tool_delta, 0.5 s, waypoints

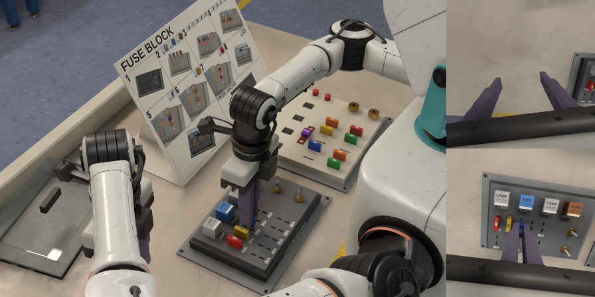R 46 902 832, 0 100 0, 51 0 86, 8. L -146 807 612, 0 100 0, 33 0 94, 80. Base. Camera 953, 0 66 75, 100 0 0

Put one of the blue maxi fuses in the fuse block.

R500500520500500500492 L499500500 B500500500
